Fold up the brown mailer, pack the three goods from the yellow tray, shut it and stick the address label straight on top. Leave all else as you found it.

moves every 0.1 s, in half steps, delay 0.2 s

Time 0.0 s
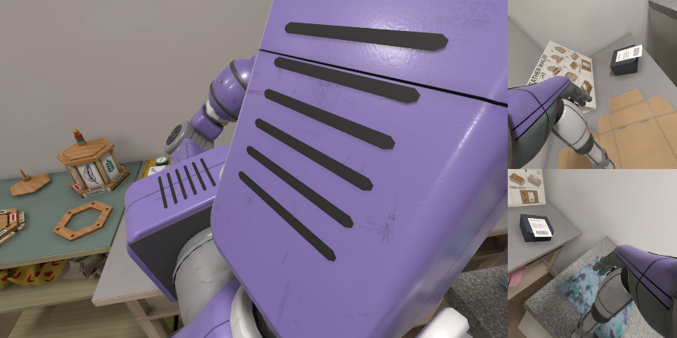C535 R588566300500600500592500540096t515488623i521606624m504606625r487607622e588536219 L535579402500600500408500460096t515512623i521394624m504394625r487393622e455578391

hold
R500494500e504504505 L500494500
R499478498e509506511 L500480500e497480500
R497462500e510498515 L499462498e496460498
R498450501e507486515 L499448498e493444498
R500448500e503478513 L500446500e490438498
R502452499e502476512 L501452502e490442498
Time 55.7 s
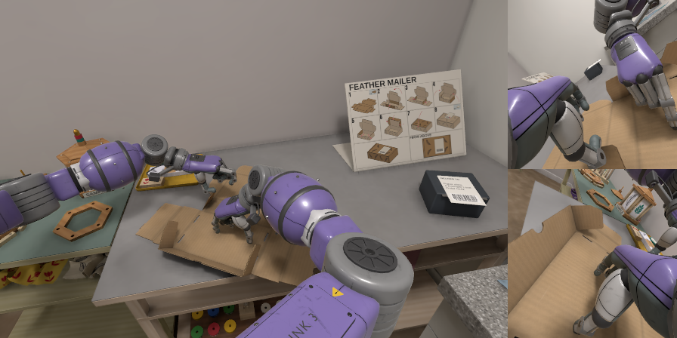C535 R477636370501600501408500540056t515499624i515597625m506544574r490540566e527575296 L469619401541591499409541502029t516484607i516423607m506456574r490460566e375581354

Ri501487501
Ri501487501
Ri501486501
hold
Ri501486501
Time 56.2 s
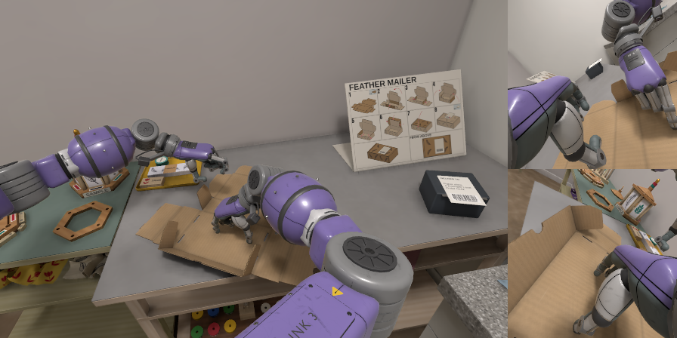C535 R476636370501600501408500540055t515499624i515596625m506544574r490540566e527575296 L464612403537593499407537502029t516484607i516423607m506456574r490460566e372576355

Ri501485501
L501500502
hold
Ri501484502
L501502502
Rt499505501i501483502 L492504499501502502500
L458512493502510506500
L425518486503516510500
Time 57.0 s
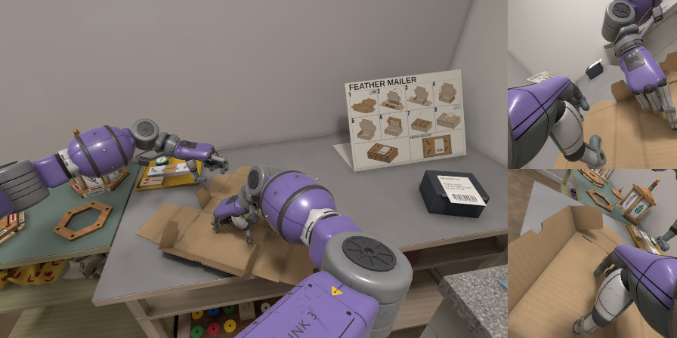C535 R476635370501600501408500540055t515500624i515596625m506544574r490540566e527575296 L464612403537593499407537502029t516484607i516423607m506456574r490460566e372576355

Ri502483501 L407520483502520512500
L407520480500520513500e446492490
Ri502482501 L407522480501520514500e447490488
L408522481501520514500e452490488
Rt499505500 L408520481500520513500
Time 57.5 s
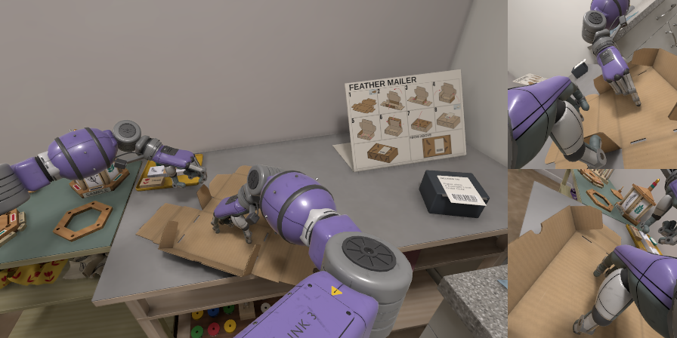C535 R476635370501600501408500540055t515500625i515595625m506544574r490540566e527575296 L446616398530595497406530515029t516484607i516423607m506456574r490460566e361576353

L408524481501520514500
L417534482503520513500
Ri501482501 L430550487503516513500
L461572493503510513500
L485588497503504513500
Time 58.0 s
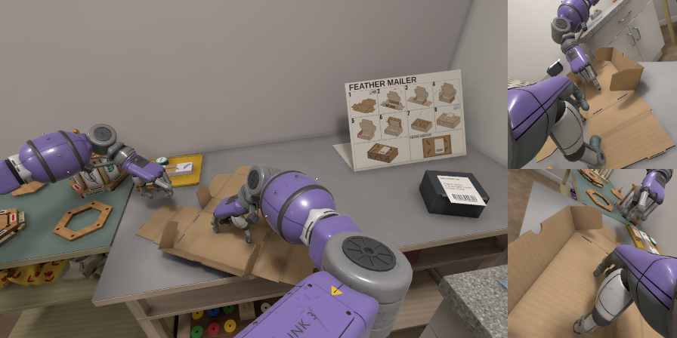C535 R476635370501600501408500540054t515500624i515595625m506544574r490540566e527575296 L422622393517598495407518532029t516484607i516423607m506456574r490460566e348575349

Ri502481501 L503576498e514518502
Rt500504500 L507554499e514516502
L506524501e507506502
Le503504500
hold
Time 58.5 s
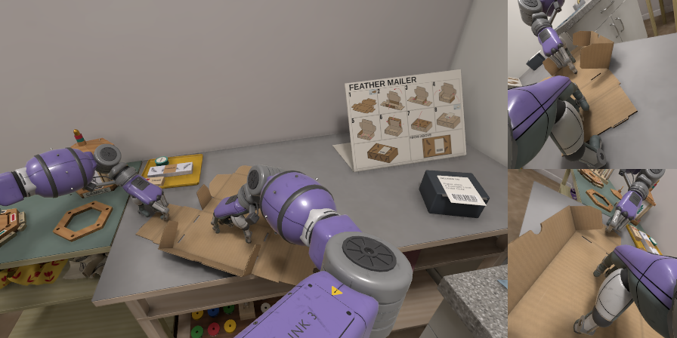C535 R476635370501600501408500540053t515501624i515595625m506544574r490540566e527575296 L417639391510599496407511536029t516484607i516423607m506456574r490460566e350579348

Lt501500500
Rt500503501 L504508499
Rt501502501 L510508497
L516506495
L519506492
L516506495498500497500
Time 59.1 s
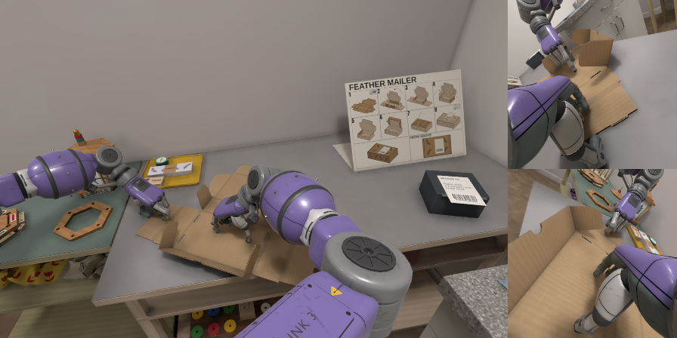C535 R476635370501600501408500540053t515501625i515594625m506544574r490540566e527575296 L418640391510599497407510536029t516484607i516423607m506456574r490460566e350579348

L512504496493500488500
Rt501502500 L507500497491502479500
Rt501501500 L506498498488502472500
L506494498487500467500
L504490499484500464500t500497499
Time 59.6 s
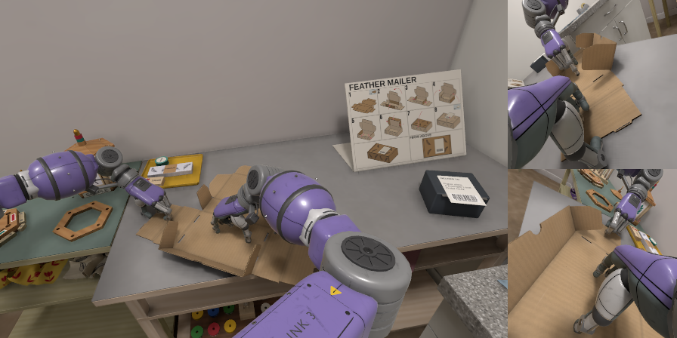C535 R476635370501600501408500540053t515500625i515593625m506544574r490540566e527575296 L419639391516599494408517536031t516486607i516423607m506456574r490460566e350581347

L503486500483500463500
Ri501485501 L503480500484502461500
L506476498486502463500t499497499
Rt500501500i501486501 L512470496488502469500t499496499
Ri501488501 L521466494490500478500
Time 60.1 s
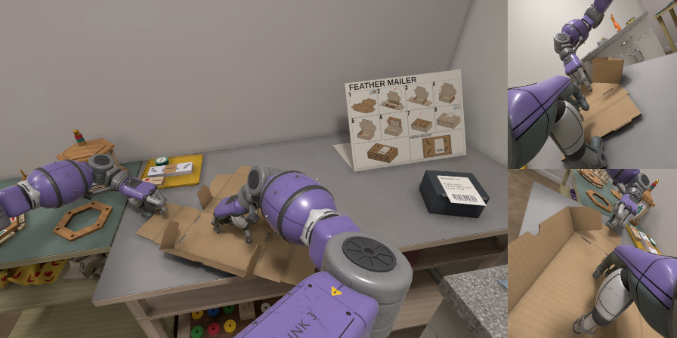C535 R476635370500600501408500540052t515500625i515591626m506544574r490540566e527575296 L419635390544588483418547532031t516485607i516423607m506456574r490460566e352587346

Rt499499500i501491500 L527464492493500485500
Ri501492500 L536462487494502489500
Rt500499500i501494500 L546454484497502493500
Ri501495501 L546456484
Ri501496501 L530472489
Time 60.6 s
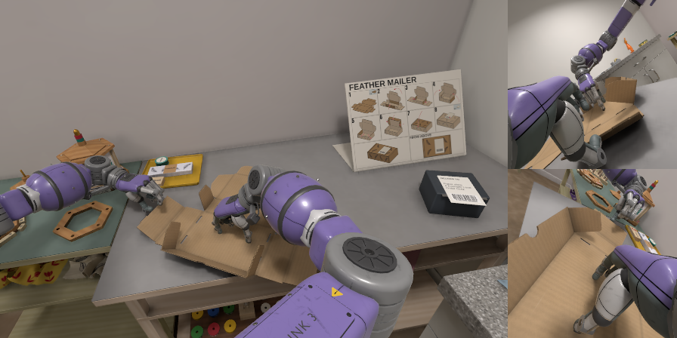C535 R476635370500600501408499540050t515500625i515587626m506544574r490540566e527575296 L423626389559578477428563529029t516483607i516423607m506456574r490460566e352588345

Ri501497501 L509488498t500502500
Ri501497501
Ri501498501
Lt500501500
Ri501499500
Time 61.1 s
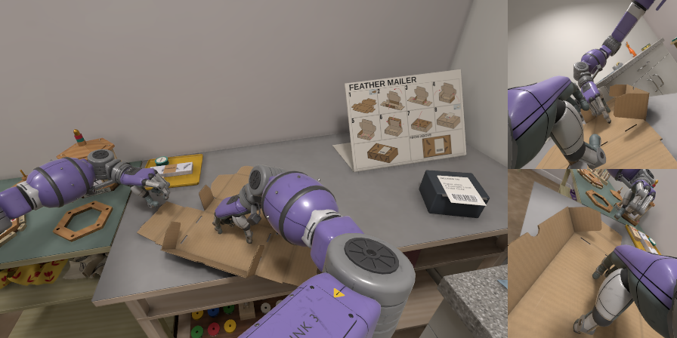C535 R477635370500600501408499540051t515500625i515589626m506544574r490540566e528575296 L429619386560577477429564529029t516483607i516423607m506456574r490460566e351588345

Ri501500500
Ri501501500 L500502503
Ri501502500
Ri501502500
Rt500499500i501503500
Ri501503500 L500502503
Ri501504500 L485500510502500509500
Ri501505499 L465498517507500518500
L459512520509500521500
Rt499499499i500505499 L468536515508500519500
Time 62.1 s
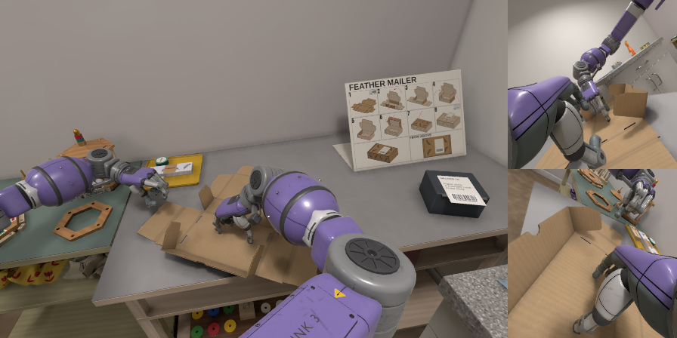C535 R477635370500600501408500540052t515500625i516591626m506544574r490540566e528575296 L427619387557579477426561529029t516484607i516423607m506456574r490460566e351587345

Ri500506500 L478552510507500518500
L480554511505500516500
Ri500506500 L485556510507500518500
Rt500501500 L491558507508500519500
Ri500507499 L509540498
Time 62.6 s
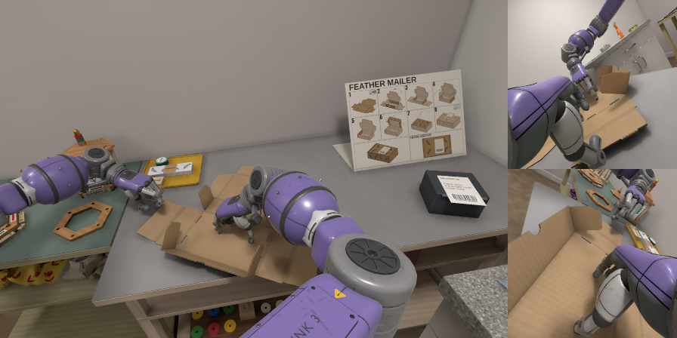C535 R477635369500600501408500540054t515499624i515592626m506544574r490540566e528575296 L419629391543589483418546533029t516484607i516423607m506456574r490460566e350586345

L528510490500500500500
L534482488493500485500e503504500
Ri500508499 L528464490488500472500
L532454489488500469500
L540456486490502475500t500497499
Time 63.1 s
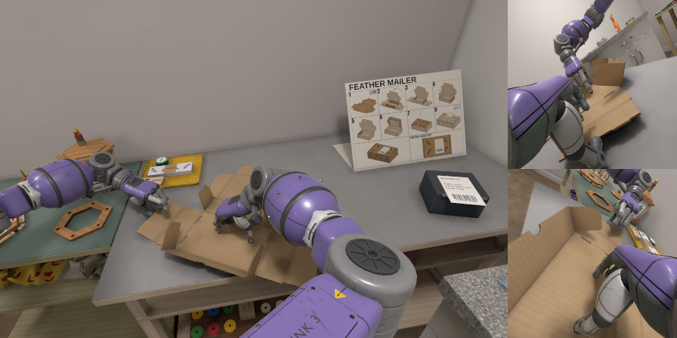C535 R477635370500600501408500540052t514500624i515591626m506544574r490540566e528575295 L422633389543589483417546532032t516486607i516423607m506456574r490460566e351587345

Ri500511498 L544456485492502481500
L543462483493502488500
Ri500510498 L540458486t500499500
L542458485500500500500
L546462484e498484507
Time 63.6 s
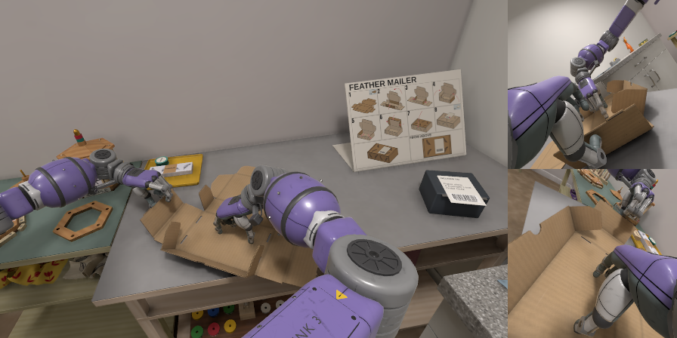C535 R478635369500600501408500540053t515500624i515593626m506544574r490540566e528576295 L431620386556579477426561529029t516484607i516423607m506456574r490460566e352588345

L550470483
Rt501500501 L552478482
Ri500509498 L552486482
Rt501499501 L553494480t500501500
Rt501502501i500499500 L556502481
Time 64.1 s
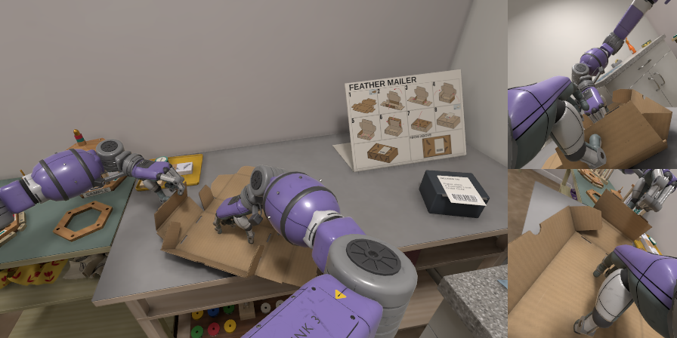C535 R477636369501600501408500540057t514499624i515598625m506544574r490540566e528576295 L443612381556580478426560530028t516483607i516423607m506456574r490460566e352586347

Ri500498501 L558506479
Ri500496501 L558508479e526504507
Rt501502500i500495501 L536488487
Ri500494501 L507460499t501501500
Ri500493502 L488438507
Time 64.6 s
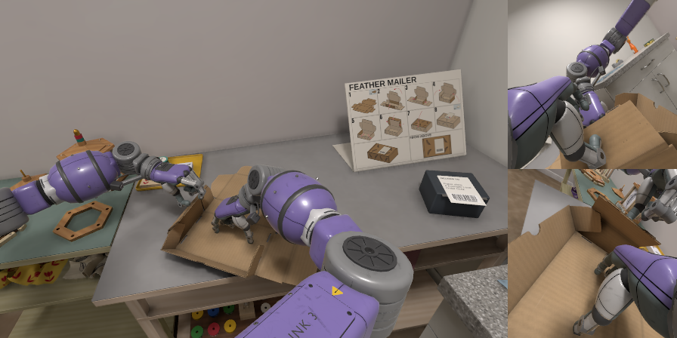C535 R477636370502600500408501540058t515498625i515600624m506544574r490540566e527575296 L457611375556580478426560530029t516483607i516423607m506456574r490460566e359588348

Rt501503500i500492502 L483436508
Ri500491502 L489452509t500501500
Rt501504500i500490502 L495482504
Ri500489501 L498498504
Rt501505501i500488502 Lt499500500
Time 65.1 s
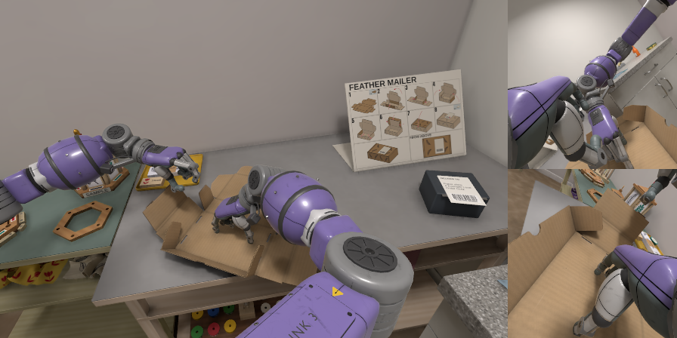C535 R477636370501600501408501540059t515498624i515599625m506544574r490540566e527575296 L455598376556580478426560530030t516484607i516423607m506456574r490460566e357582350

Rt502506501i501487502
Ri501487502 Lt500500502i500498504m500500502
Ri501486502 Lt502505510i501491512m500498516
Rt502507501i501485502 Lt502515515i502481516m499486536
Ri501484502 Lt498523513i506477511m499455545
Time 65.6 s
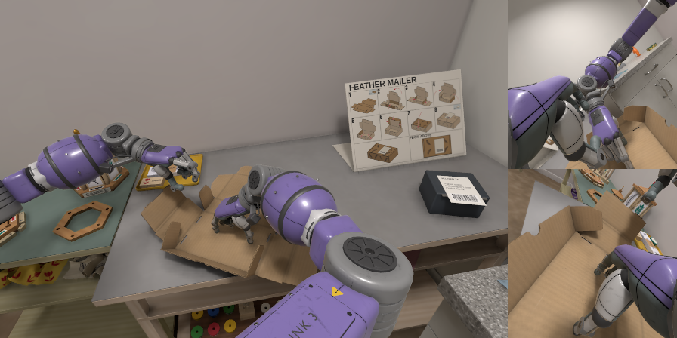C535 R477636370501600501408501540058t515498624i515598625m506544574r490540566e527575296 L455598376556580478426560530031t516485608i516421610m506457576r490460566e357582350

Rt502508501i501483502 Lt497520506i506486505m501442532
Ri501483501 Lt500512501i505495501m502461514
Rt501508501i500482501 Lt500505500i503498500m501478501
Ri501481501 Lt500502499m500491499
Lt499498501i500501501m500498499
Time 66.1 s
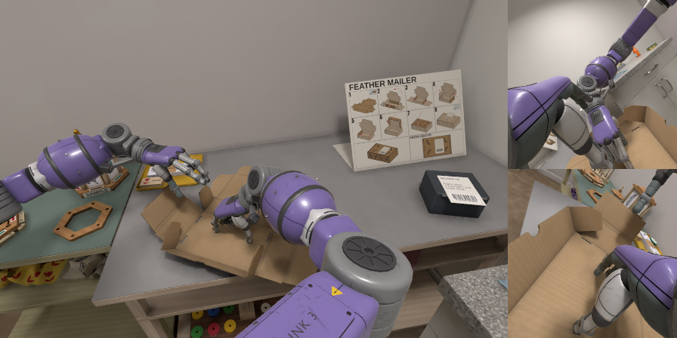C535 R476636370501600501408501540056t515499624i515597625m506544574r490540566e527575296 L454598376556580478426560530096t516511623i523396625m506401627r490460566e357582350

Ri501482501 L502502512502500506500t499492502i500507501m500508500
L502506522507498512500t500487502i500513501m500511500
L501506530510498515500t500488501i500512500m500511500
Ri501485501 L499508531510498515500i500510500m500511500
Rt501504500i501487501 L499508531510500515500i500510500m500512500e516472513
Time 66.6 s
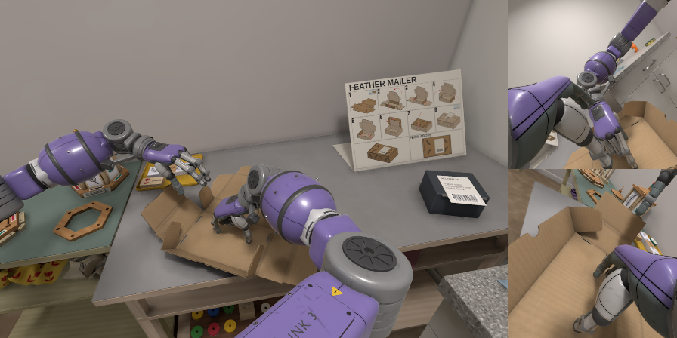C535 R476635370501600501408500540051t515501625i515592625m506544574r490540566e527575296 L454599379552583481423555531082t515503625i524406626m506405626r490460566e358581351

Ri501488502 L499508531511500517500t500497498i500511500m500512500
Rt500502500i501489502 L501506533511498517500t500493499i500510500m500512500
Ri501490501 L502508532511498517500t500491500i500511500m500512500
Rt499499500i500491501 L501508530512498516500t500489500i500512500m500513500
Rt499498500i500492501 L499508531512498516500t500489500i500513500m500512500
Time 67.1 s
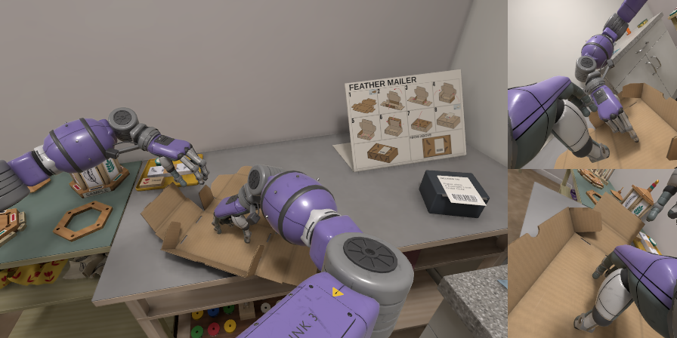C535 R476635370500600501408500540047t516504625i515590626m506544574r490540566e527575296 L454601387540591489416541534054t515492624i524422626m506423626r490460566e362575354

Rt499497500i500493501 L499508531510498515500t500489500i500507500m500506500
Ri500494500 L502508532510500515500t500489500i500505500m500504500
Rt500497500i501494500 L499510531511500517500t500489500
Ri501495500 L501508533511498517500t500495499i500505499m500504499
Rt500497499i501496500 L499510531511498517500t500500499i500500499m500500499
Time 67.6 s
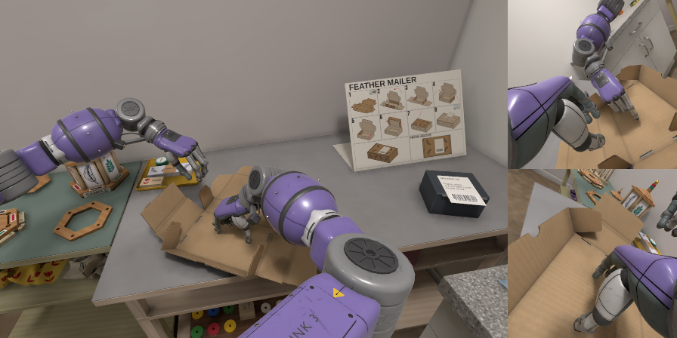C535 R476635370500600501408499540050t515502625i515590626m506544574r490540566e528576296 L453603395527596498411525537024t515475625i524436626m506436626r490460566e368570356

L502512532511498517500t500498500
Ri500497501 L502518532511498517500i500498500
Ri500497501 L504526530510498515500
L506536526510500512500
Rt500501500i500497500 L506546521509500511500
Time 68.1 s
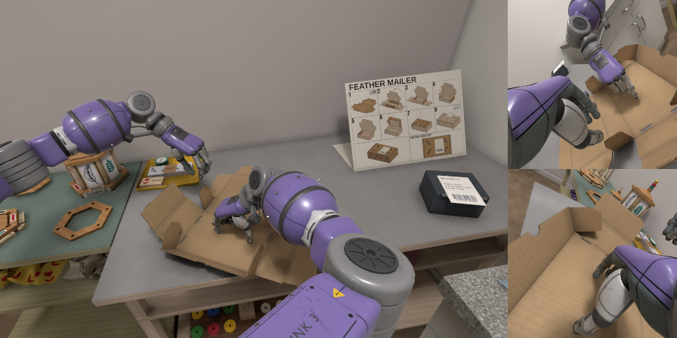C535 R477635370500600501408499540053t515499624i515591626m506544574r490540566e528576296 L452606403512599508408508537018t515470624i524437625m506437625r490460566e375566358

L509552511506500508500
Ri500498501 L511554504e513514497
Rt500500501i500498501 L512558498
Rt500500501 L510556500
Ri500499500 L507542499
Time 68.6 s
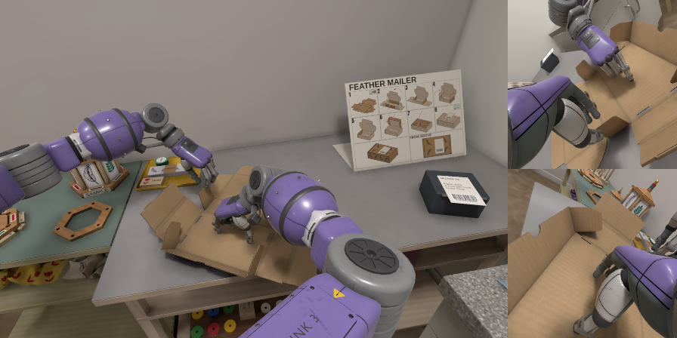C535 R477635370500600501408499540053t515500624i515592626m506544574r490540566e528576296 L454618406505599513407500537017t515469624i524437625m506437625r490460566e382568358

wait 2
Ri500500501
Ri500501500 Lt500499500
Rt500500499 Lt500495500i500504500m500504500
hold
Lt500495500i500504500m500504500
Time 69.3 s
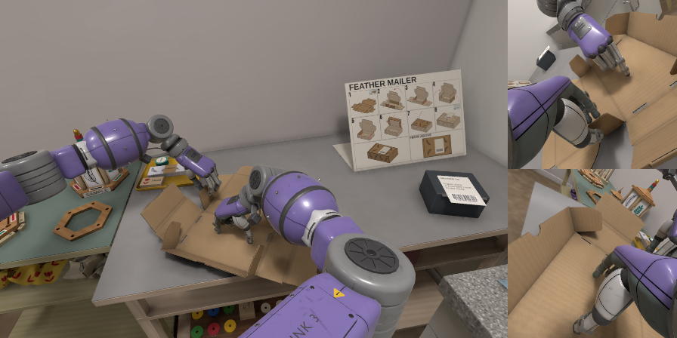C535 R477635369500600501408500540053t515500625i515592626m506544574r490540566e528575296 L455624405505599513407500537017t515469624i524437625m506437625r490460566e383571357

Lt500495500i500504500m500504500
Ri500501500 Lt499495500i500504500m500504500
Rt500500501 Lt499495500i500505500m500504500
Lt500495500i500505500m500504500
Lt500499500i499500500m500505500
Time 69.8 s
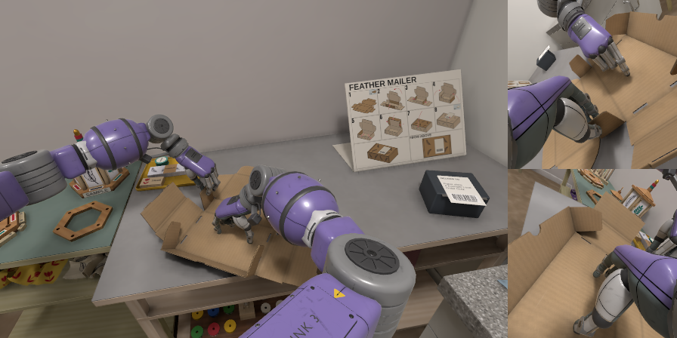C535 R477635369500600501408500540054t515500624i515593625m506544574r490540566e528575296 L455624405505599513407500537003t515462625i524444625m506443625r490460566e383571357

Ri499502500 Lt501493498i499502499m500501499
Lt501486495i499505498m500503498r500500498
Lt502480492i499508497m500506496r500500497
Li498509497m499508496r500500497
Ri500503500 Li498510496r500500497
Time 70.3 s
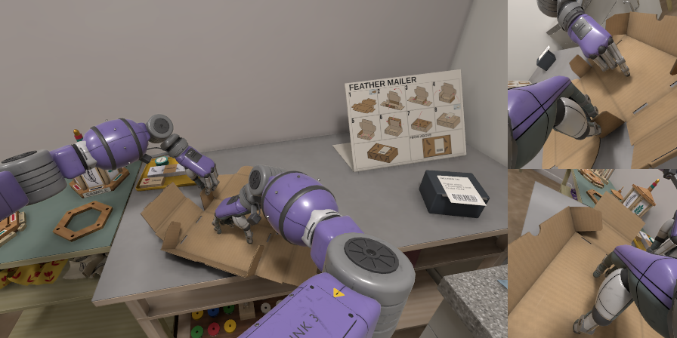C535 R477635369500600501408500540053t515500625i515593625m506544574r490540566e528575296 L455624405505599513407500537000t515459625i524445626m506445625r490460565e383571357

Lr500500497
Lr500500497
Rt499499499
Ri499503500 Lm500508496r500499497
Ri499504500
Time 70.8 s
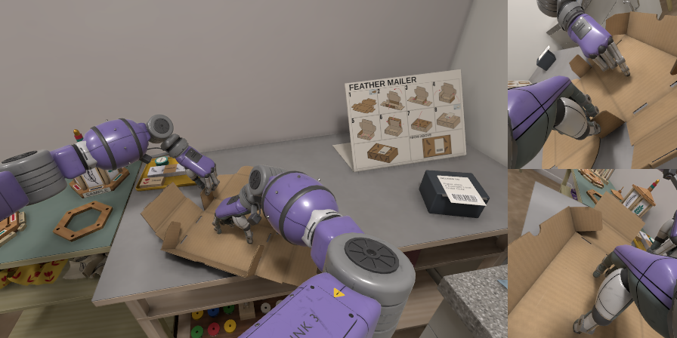C535 R477635369500600501408500540053t515500625i515593626m506544574r490540566e528575296 L455624405505599513407500537000t515459625i525446625m505446625r490460560e383571357

L495500491506500498500
L490494475513500494500r500499498
Rt501500500 L483494463519500492500
Ri499503499 L481498454521500491500
L481506451521500491500
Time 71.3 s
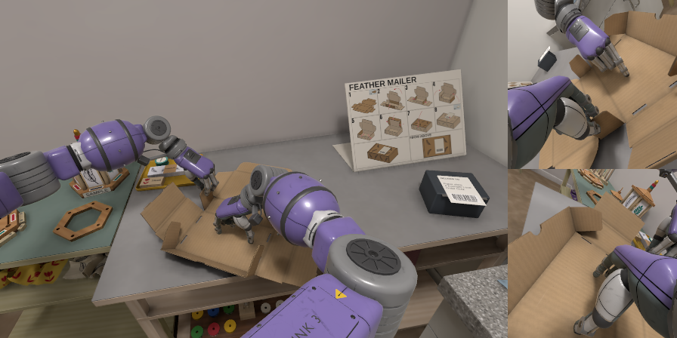C535 R477635369500600501408499540054t514499624i515594626m506544574r490540566e528575295 L455623404507598518407500537000t515459625i525446625m506446625r490458557e377572357

L482512448519500492500e427502482
Rt500501501i499504499 L481520451518502493500e437502482
L483528453518502493500t506481493m500506497r500499500
L482534455518502493500
L483540457518502493500
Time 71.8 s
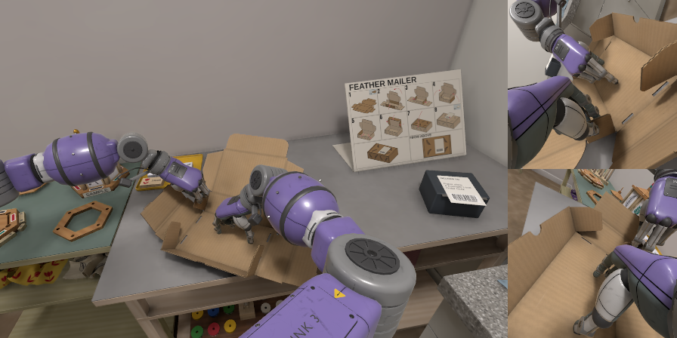C535 R477635369500600501408499539054t515499624i515593626m506544574r490540566e528575296 L451622393515591538407500536000t512459624i525446625m506446624r490458556e357573353

L486544463518500493500
L487548467515500493500t508481493i497509496m499506498
Ri500504499 L491540479509500495500
Rt501501500 L495524491
hold
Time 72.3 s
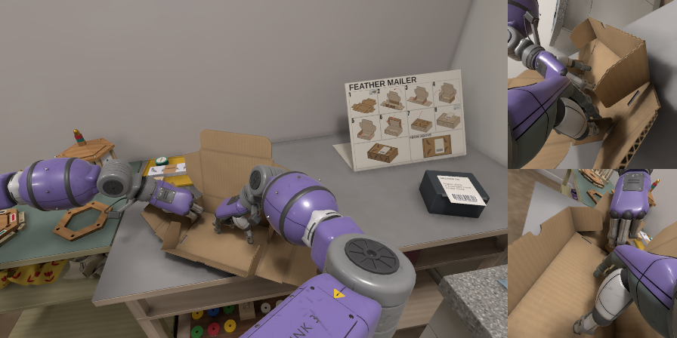C535 R477635369500600501408500540054t515500625i515594625m506544574r490540566e528575296 L447628384521582554407500536000t512459624i524446625m506446623r490457556e346577347

L500510500498502501500
hold
hold
R502482499 Lt509481493i498510496
R502440499
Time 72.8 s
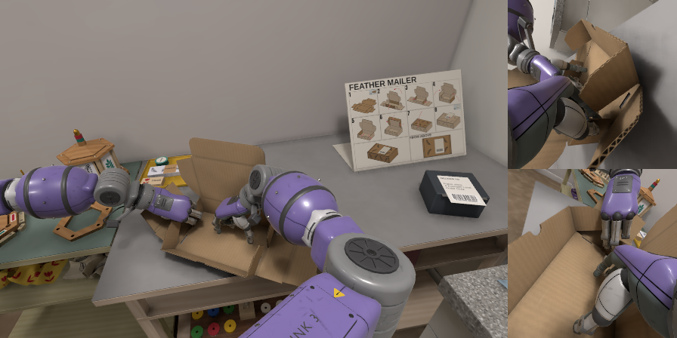C535 R477635369501600501408500540054t515500625i515594625m506544574r490540566e528575296 L447630383523580556407500537000t512459624i524446625m505446624r490457556e345578346

R504406499500500500500i500500501
R514404489503500507500i500497501e525460483 Lm500505499
R531434478507498518500t499500500e536484456
R545466469511498527500e541510439
R551488462512498534500e541528426
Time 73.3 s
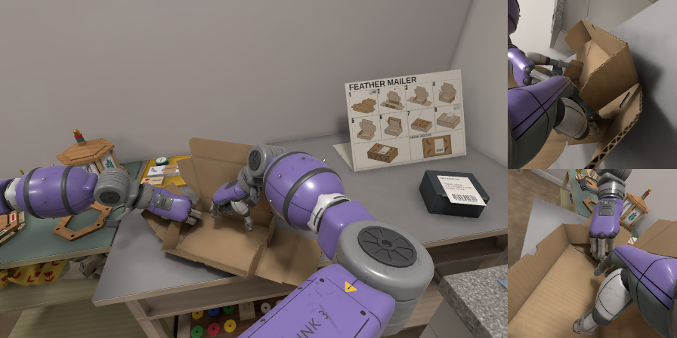C535 R478620368500600500408500540055t516500625i515596625m506544574r490540566e531569294 L447630383523580555407501537000t513459624i524446625m505446624r490457556e345578346

R553492460513498536500
R553494460512498534500 Lt510481493i497511496
R552494463513498533500
R552496463513498533500
R548496464512498531500
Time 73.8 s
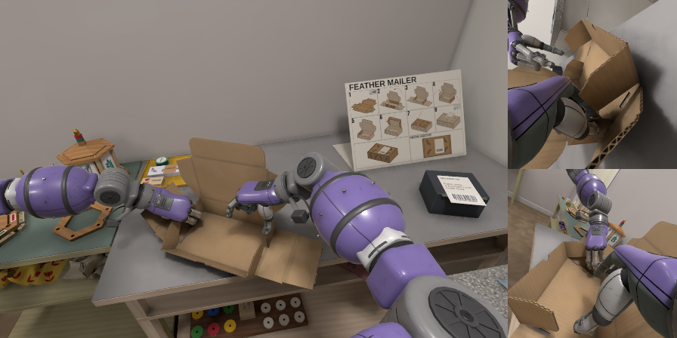C535 R490614359473596511411471536054t515500625i515594625m506544574r490540566e540574277 L447630383523580555407501537000t513459624i524446625m506446624r490457556e345578346

R532498477508498522500
hold
hold
hold
hold
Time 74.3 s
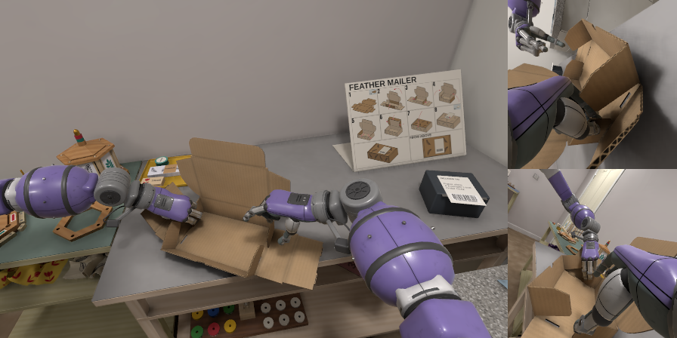C535 R498613353453586518420450532054t515500625i515594625m506544574r490540566e543579267 L447630383523580555407501537000t514459625i524446626m506446624r490457556e345578346

hold
hold
R500500500
hold
Lt510481492i497512495
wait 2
Rt505502501i501503499m500500501
Rt533521499i502513497m499499515r500499507
Rt554547487i507533486m497529546r498508533
Rt550570467i509542476m497581543r495549553
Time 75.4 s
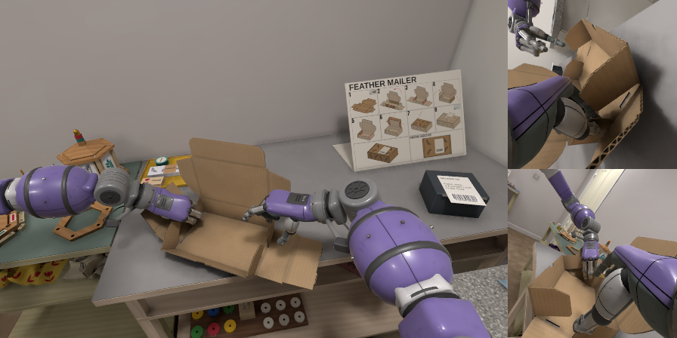C535 R498613353453587518419450532053t518502625i515596625m506544575r490540566e543579267 L447630383523580555407501537000t514459624i524446626m506446625r490457556e345578346

Rt515577454i509530479m499601512r492593531
Rt486560461m501574485r493593495
Rt485530479i502504496m501531482r498556476
Rt488513491i501504495m500510491
Rt494505498m500507493r501505495
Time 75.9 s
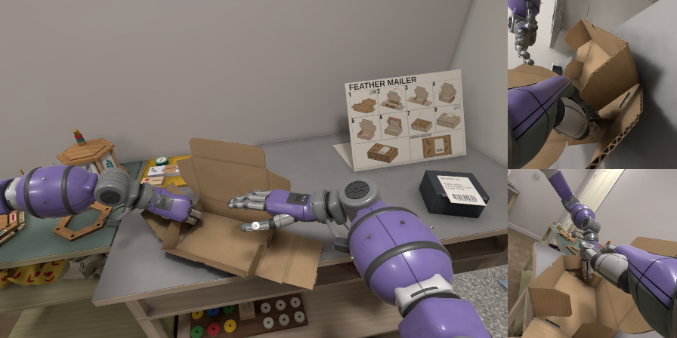C535 R498613353453587518419450532030t565597577i526640601m504645610r482635607e543579267 L447630383523580555407501537000t514459624i524446626m506446625r490457556e345578346

R506520488501500502500i500500499
R515554465503500507500t497500502i500499500m500502498e502516465
R523582446503500510500t500499501i500499500e501526450
R527594438504500512500t500500501i501504495e497532448
R520582451505500509500e495530465
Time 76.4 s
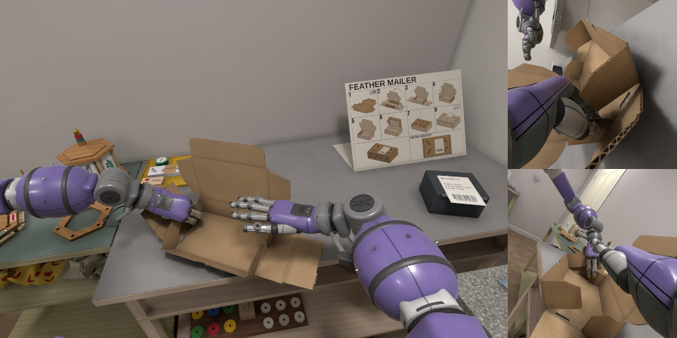C535 R500619348451585519421447531027t556604574i526639602m504653602r482645598e543581264 L447630383523580555407501537000t514459624i524446626m506446625r490457556e345578346

R511556476
R503536498t501500500
R504526512t499500500i500499500
R506520521t500500499
R508516527t497501500i500503496
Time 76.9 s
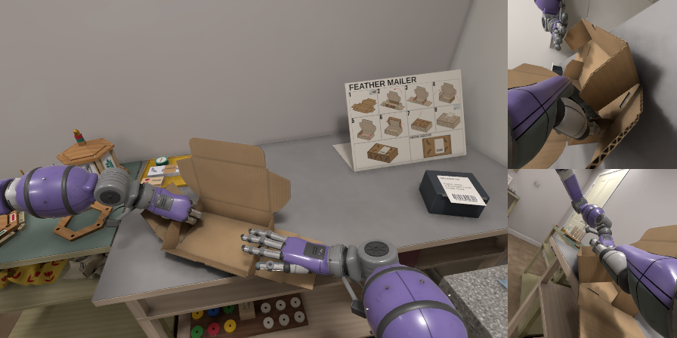C535 R503635341446582522424442530028t557603574i527641600m504653602r482645598e542587257 L447630383523580555407501537000t514459624i524446626m506446625r490457556e345578346

R510518525t500501500i500504495
R511522527t499500500i501503495
R510524525i501502496
R509526524t494502501
R506528521t493503501i502500498e478520530
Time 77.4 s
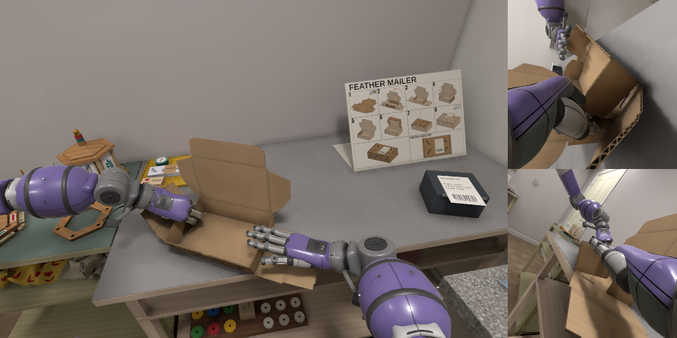C535 R506639347446581522424442530030t557603574i526644597m504653602r482645598e538591265 L447630383523580555407501537000t514459624i524446626m506446624r490457556e345578346

R501530517t499501500i502497502 Lt511481492i497513494
R496534514i503497502
R490536510i504497502
R488534504t499500500i505497501
Rt499500500i506497501
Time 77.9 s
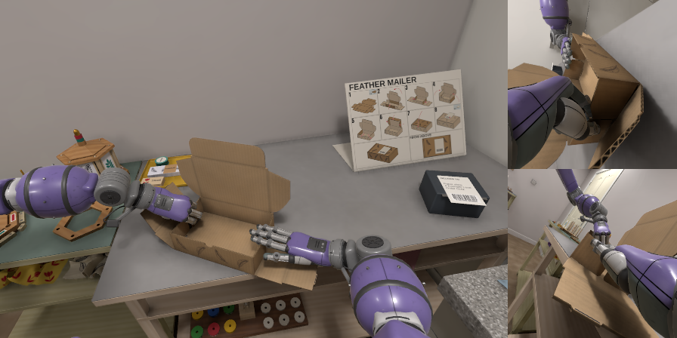C535 R507644352445580522425441530030t555604574i524646593m504653602r483645597e533595272 L447630383523580555407501537000t514459624i523446625m506446624r490457556e345578346

R494524499t501500500i506496502
Ri506497501r498495506
Ri505497504r497494508
Ri505496506r497493509
Ri504495507r497492510
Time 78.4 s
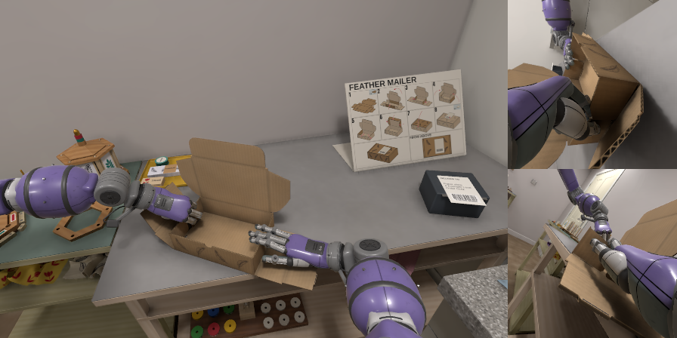C535 R506646353445580523426440529031t556604574i527647588m504653602r484650591e532596274 L447630383523580555407501537000t514459624i523446625m506446624r490457556e345578346

R497514500i504494508r497491511 Lm500504499
R497512502i504494508r497490511
R497510505i504494509r496492510
R498518507i503494508r496492509
R499522508i502494508r496492509
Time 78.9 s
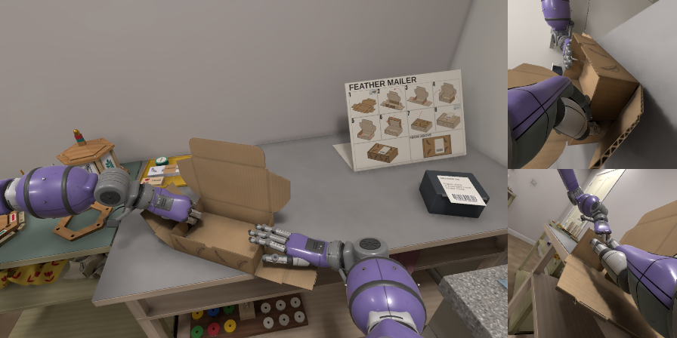C535 R506645353445580524425440529031t556604574i528647591m504653602r484647595e532596274 L447630383523580555407501537000t514459624i523446625m506446625r490457556e345578346

Ri502494508r495490510
Ri502494508r493490511
hold
Rr492491510
Ri502492510r492490511 Lt506488496i498508497m500503499
Rr491489511 Lt501498500i500501500m500501500
Ri502490511 Lt500501500i500499500m500499500
Ri502489512r490489511 Lt501501500i500499500m500498500
